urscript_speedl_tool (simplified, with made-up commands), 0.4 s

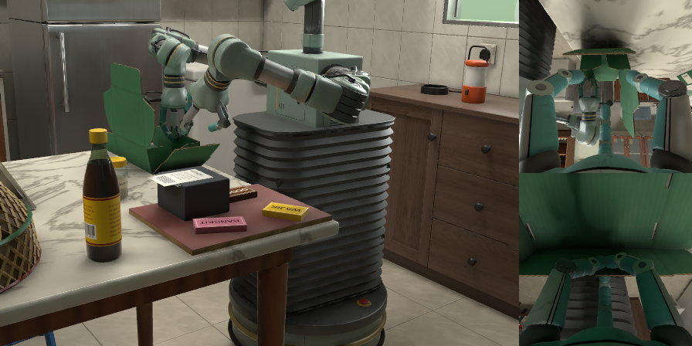R -233 399 1737, 0 100 -1, -8 1 100, 0, tips 0 -6 142, 6 2 141, -9 4 141. L -149 294 1475, -37 72 59, -54 35 -77, 68, tips 0 41 147, 37 -21 146, -37 -21 147. Base. Camera 453, 1 27 96, 100 -2 0

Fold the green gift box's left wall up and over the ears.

right: speedl(in_tool([0.000, 0.000, 0.000, 0.00, 0.00, 0.00]), a=5)
right: rq_move(236)
right: set_thumb([0.000, 0.000, 0.000])
right: set_index([0.000, 0.000, 0.000])
right: set_middle([0.000, 0.000, 0.000])
left: speedl(in_tool([0.198, 0.058, 0.037, -0.17, 0.22, -0.05]), a=5)
left: rq_move(190)
left: set_thumb([0.000, -0.016, -0.003])
left: set_index([-0.018, 0.009, -0.004])
left: set_middle([0.022, 0.012, -0.005])
set_base([0.000, 0.000, 0.000])
